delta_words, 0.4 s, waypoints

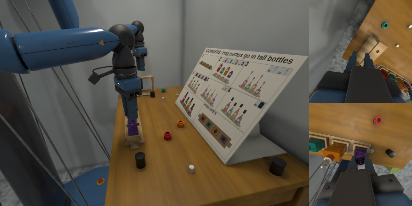R -89 221 429, 0 100 0, 54 0 -84, 25. L -92 163 917, 0 100 0, 55 0 -84, 26. Base. Camera 315, -2 40 92, 100 5 0

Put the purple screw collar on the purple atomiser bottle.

R left 1 down 1 cw 53 close 25 L right 0 B500500500
